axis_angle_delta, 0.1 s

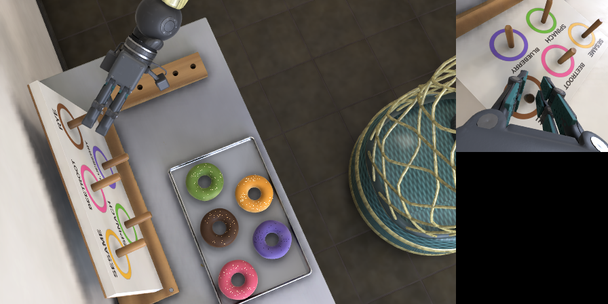R 963 -198 240, 74 54 -41, 12 50 86, 28. Camera 843 234 1428, -8 -24 -97, -95 32 0

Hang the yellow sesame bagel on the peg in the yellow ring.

position: -3.4 -0.3 0.7; rotation: 0.54 0.53 -0.65 1.5; gripper: 6.8
